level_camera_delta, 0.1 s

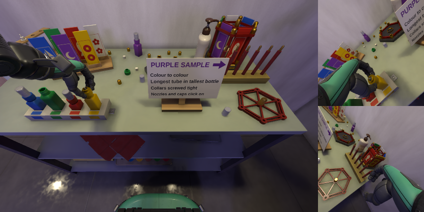R 526 168 368, 0 100 -1, -49 0 87, 38, tips 15 20 124, 23 73 125, 6 73 125, -10 40 66, -21 39 60. L -239 301 298, 0 100 1, -16 1 -99, 21, tips 16 -29 124, 24 -65 125, 7 -65 125, -10 -43 56, -22 -42 51. Base. Head 0 40. Camera 1219, 0 79 61, 100 0 0

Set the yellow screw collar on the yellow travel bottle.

R500500500500500500501t500500500i500500500m500500500r500500500l500500499 L499500499500530500486t503477492i499511497m499511495r500500500l500500500 B500500500
